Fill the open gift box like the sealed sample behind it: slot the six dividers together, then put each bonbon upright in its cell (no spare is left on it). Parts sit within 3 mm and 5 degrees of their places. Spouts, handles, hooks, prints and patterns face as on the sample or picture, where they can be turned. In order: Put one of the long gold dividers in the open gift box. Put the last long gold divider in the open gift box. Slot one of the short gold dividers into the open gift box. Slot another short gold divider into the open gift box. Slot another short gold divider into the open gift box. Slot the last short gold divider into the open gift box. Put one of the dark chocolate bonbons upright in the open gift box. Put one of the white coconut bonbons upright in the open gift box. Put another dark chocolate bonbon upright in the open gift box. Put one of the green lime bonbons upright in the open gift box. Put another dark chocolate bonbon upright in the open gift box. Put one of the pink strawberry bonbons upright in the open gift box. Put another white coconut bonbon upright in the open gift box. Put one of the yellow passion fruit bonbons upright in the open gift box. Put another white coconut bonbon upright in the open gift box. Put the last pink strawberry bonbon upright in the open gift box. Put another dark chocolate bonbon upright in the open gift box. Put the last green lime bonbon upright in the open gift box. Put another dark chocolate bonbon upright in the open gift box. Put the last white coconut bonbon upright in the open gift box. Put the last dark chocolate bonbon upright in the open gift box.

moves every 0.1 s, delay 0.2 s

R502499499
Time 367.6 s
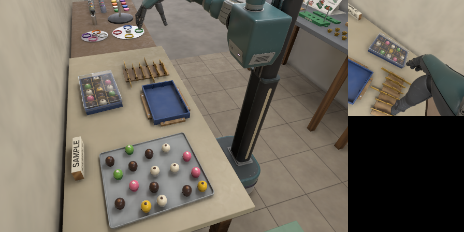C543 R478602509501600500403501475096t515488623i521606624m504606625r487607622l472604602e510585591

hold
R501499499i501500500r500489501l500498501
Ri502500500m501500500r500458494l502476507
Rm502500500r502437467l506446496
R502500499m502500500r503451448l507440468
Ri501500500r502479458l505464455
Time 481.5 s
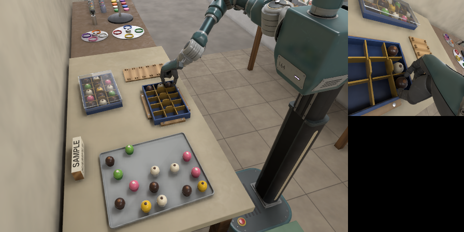C543 R496668490498600501408497540017t515524624i515570625m507543568r490541560l478540554e564579538

R498480499500496500500t500508499i500494499m500501499r501500500l500501500
R493480498500489500500m500500497r500500497l501500497
R487485496500483501500t500498501i500502501m500500503r500500502l500500502
R484492495500481501500t500495501i500503501m500500502r500500502l500499503
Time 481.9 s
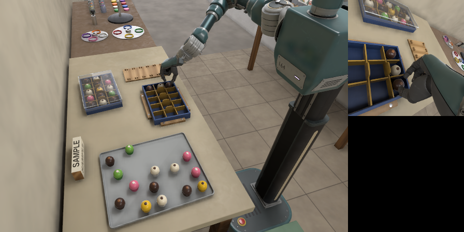C543 R495663490498600501407498537009t515530624i515565624m506543571r490541563l479540557e566578538

R484497495500481500500m500500502r500500502l500500502
R484499495500482500500m500501502r500500502l500500501
R487503496500485500500
R493509497500490500500r500500501
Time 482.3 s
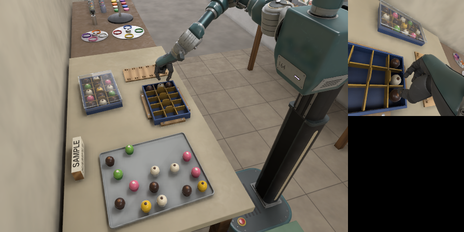C543 R490660488497600500401497515014t515527624i516568625m506543572r490541565l479539559e569577539

R498510498500495500500
hold
hold
hold
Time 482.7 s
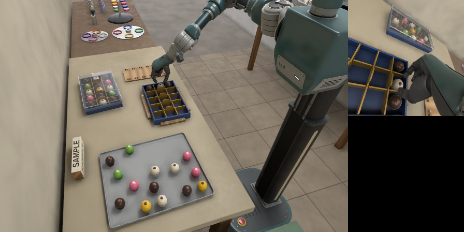C543 R486663487498600500400498499015t515526624i516568625m506544574r490541566l478539560e567578538

R501503499
R501507499500500501500
R501509499
R501508499
R500504498
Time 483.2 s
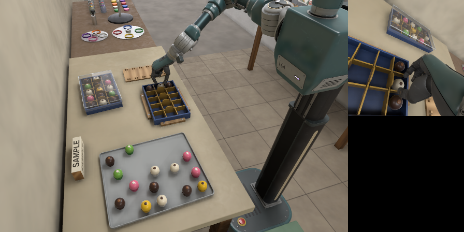C543 R486664487498600500400498499015t515526624i516568625m506544574r490541566l478539560e566578538

R499501498
R498499499
R497499499
R497499499
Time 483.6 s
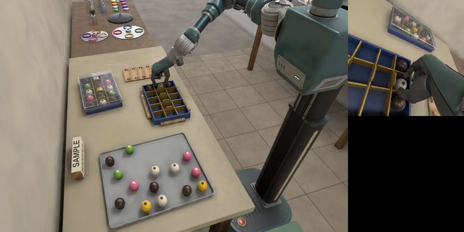C543 R485667487497600500400497499015t515526624i516568625m506544574r490541566l478539560e564579538

R498499498
hold
hold
R502497499
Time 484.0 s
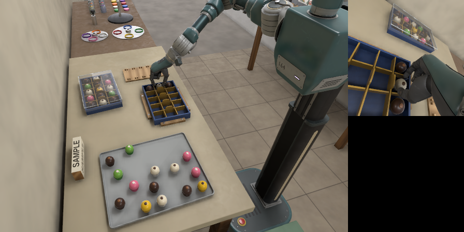C543 R484667487497600500400497499015t515526624i516568625m506544574r490541566l478539560e563579537

R502495499
hold
hold
R502499500
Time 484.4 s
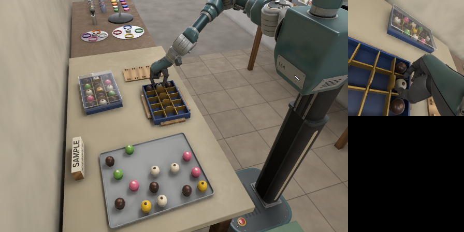C543 R484666487497600500400497499015t515526624i516568625m506544574r490541566l478539560e564579537

hold
hold
R501499499
R501498499t500497500i500503500
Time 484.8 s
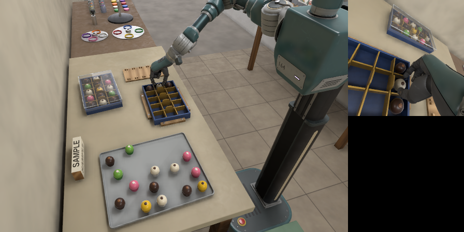C543 R484665487497600500400497499015t515526624i516568625m506544574r490541566l478539560e564579538

R501491498t500495500i500504500
R500482494501501500500t500496500
R497478480501503500500i499502500
R493481464500505500500
R490489450500507500500e459506482
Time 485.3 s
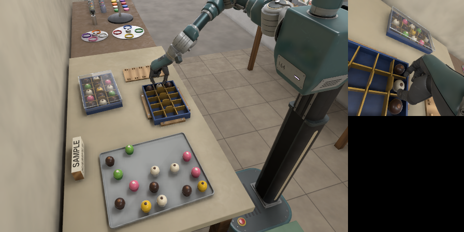C543 R484662486497600500400497500021t515522624i516571625m506544574r490541566l478539560e565578538

R488496445500508500500e450506474
R488499443500508500500e447506467
R488500444500508500500e449506463
R490499443500508500500e451506458
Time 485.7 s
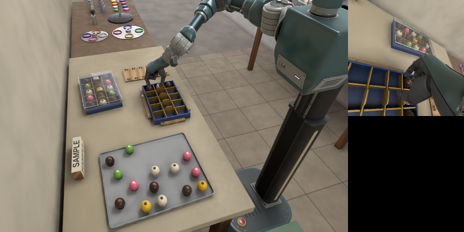C543 R481657472497600500400497507021t515522624i515572625m506544574r490541566l478539560e551581531

R489499443500508500500e454509453
R489499443500508500500e459509452
R489500443500508500500
R489499443500508500500
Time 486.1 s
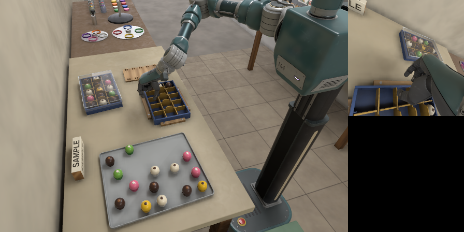C543 R474657446497600501402497519021t515522624i515572625m506544574r490541566l478539560e530583515

R489499443500508500500
R489499444500508500500
R489500444500508500500
R489500444500509500500
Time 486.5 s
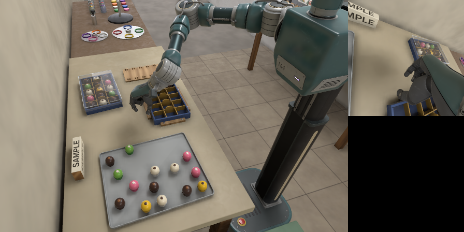C543 R469657424498600501405497530021t515522624i515572625m506544574r490541566l478539560e516587493

R489500444500508500500
R490505448500507501500
R491510454500506501500
R495515471500505501500
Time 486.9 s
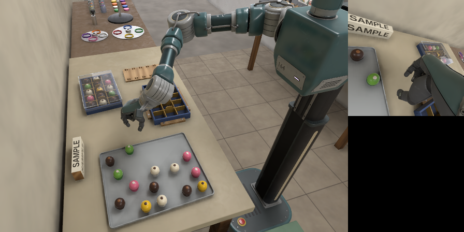C543 R464657401498600501409498541021t515522624i515572625m506544574r490541566l478539560e510590468

R498516487
R500512498
hold
hold
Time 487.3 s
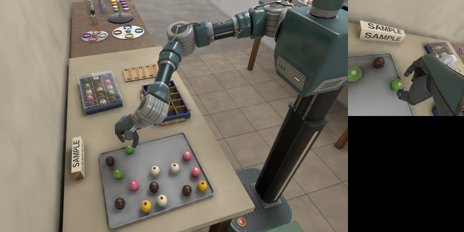C543 R461663388498600502412497547021t515522624i515572625m506544574r490541566l478539560e510594453

hold
hold
hold
R502508499
R502515498499500499500t500504500i500497500
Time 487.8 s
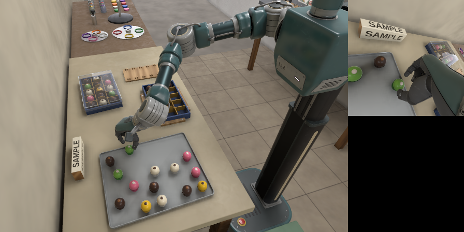C543 R460664388497600502412497547021t515522624i515572625m506544574r490541566l478539560e510594452

R502516498t500506500i500495500
R501508499i500495500
R501503500t500505500i500495500
Rt500503499i500496499m500500499
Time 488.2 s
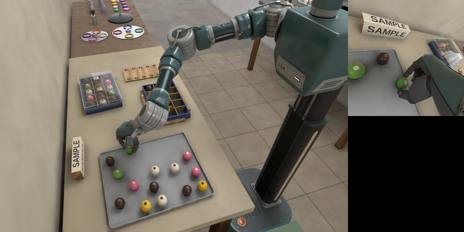C543 R461668388498600501412498547017t515525624i515570625m506544574r490541566l478539560e511597452

Rt500507498i501493498m500500497r500500497l501500498
hold
Rt500508498i501493498m500500497r500500497l501500497
R502495499i501493499m500500497r500500497
R501487499m500500497r500500497l500500497
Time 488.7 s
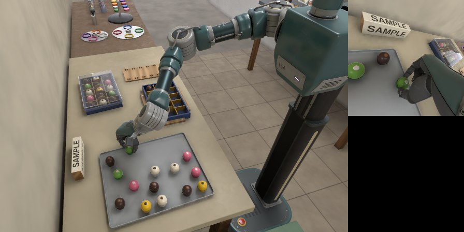C543 R461669388498600501412498547014t515527624i515567625m506544572r490540564l479539558e511597451

R501474501
R502462504t501507499m500500497r500500497l500501498
R505462516
R507473533m500500497r500501498l500501498
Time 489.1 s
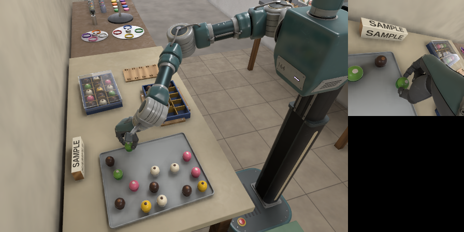C543 R461663388498600501412498547014t515527624i515568626m506544568r490540561l479539555e510595452

R509487547501500500500
R510495552
R511498553r499501499l500501499
R511499552500500500500
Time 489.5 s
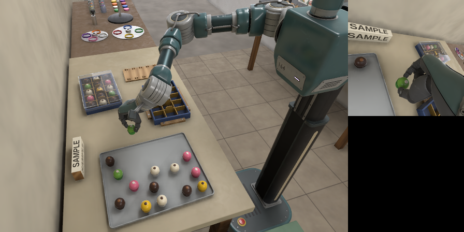C543 R463653402498600501412498547014t515527624i515567626m506544565r490541558l479540553e509588466

R511499552
R510500552
R511500553
R511500553
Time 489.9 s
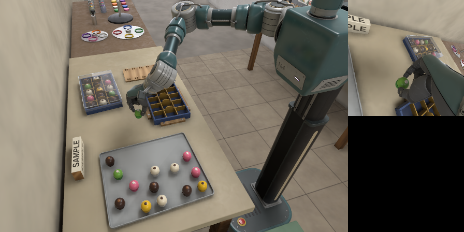C543 R467653424498600501412498547014t515527624i515567626m506544565r490542557l478541552e514586486

R511499553
R511499553501500500500
R510499553
R510500552
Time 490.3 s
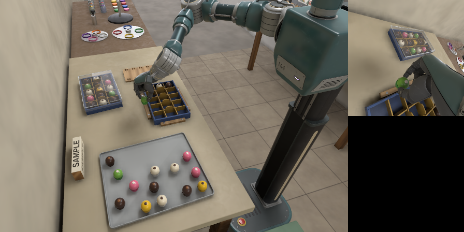C543 R471653442498600501412498547014t515527624i515567626m506544565r490542557l478541552e523584506

R510505548
R509515541
R506521528
R503521513
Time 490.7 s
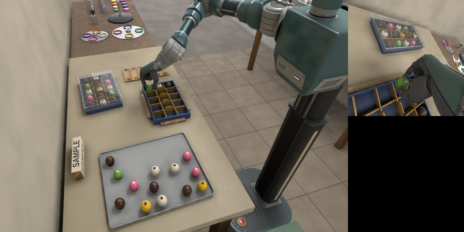C543 R475655466498600501412498547014t515527624i515567626m506544565r490542557l478541552e537582521

R501515502
R501508499
R501501499500500501500
hold
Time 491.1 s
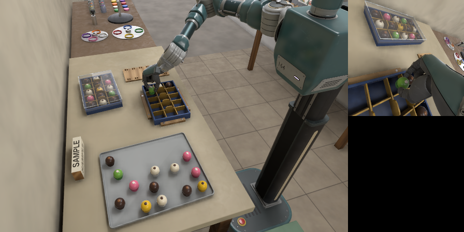C543 R476662471498600501412498547014t515527624i515567626m506544565r490542557l478541552e541584524

hold
R501505499
R500511498
R500514498
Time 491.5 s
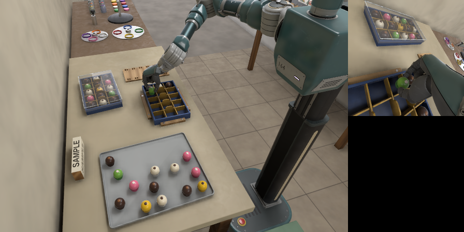C543 R476663471498600501412497547014t515527624i515567626m506544565r490542557l478541552e541584525

R500512498
R501508499
Rt501505499i500495499
Rt500502500i500498500
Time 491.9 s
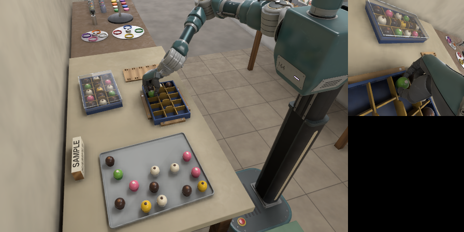C543 R476668471498600501412497547014t515527624i515567626m506544565r490542557l478541552e540586523

Rt500499500i500501500
Rt500499500
Rt500498500i500502500
Rt500498500i500502500
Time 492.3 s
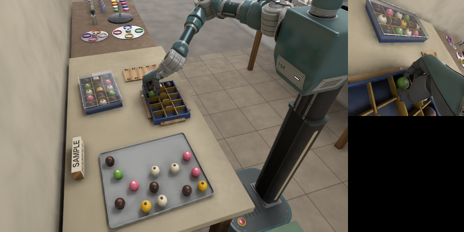C543 R476668471498600501412497547016t515526625i515569626m506544565r490542557l478541552e540586523

Rt500498500
Rt500498500
Rt500497500
hold
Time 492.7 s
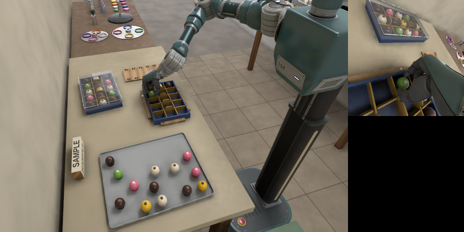C543 R476668471497600501412497547017t515525624i515571626m506544565r490542557l478541552e540586523

R501498499
hold
hold
Rt500498500
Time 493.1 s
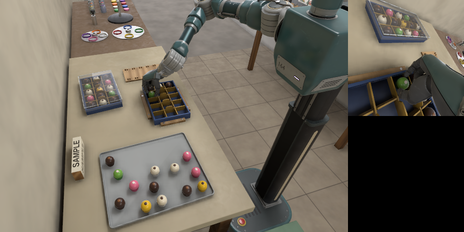C543 R476668471498600501412497547019t515524624i515571626m506544565r490542557l478541552e540586523

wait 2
R502489499t500496500i501501500
R501480497i500501500
R497472486500498500500t500498500m500500502r500499502l500499501
R492473472500497500500t500501500m500499505r500499504l500500503e485492488
R487481456500495500500m500500506l500500503
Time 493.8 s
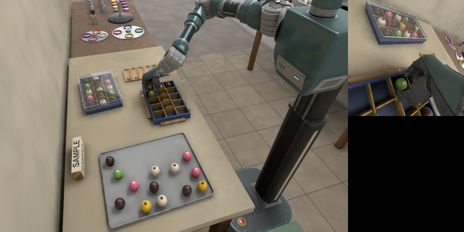C543 R476664470497600501412497547023t515520624i516572626m506544565r490542557l478541552e540585524

R484492447500494500500m500500506l500499502
R484499444500493500500r500500502l500500503
R484500444500493500500r500500502l500500502
R485499444500494500500m500500501r500500502
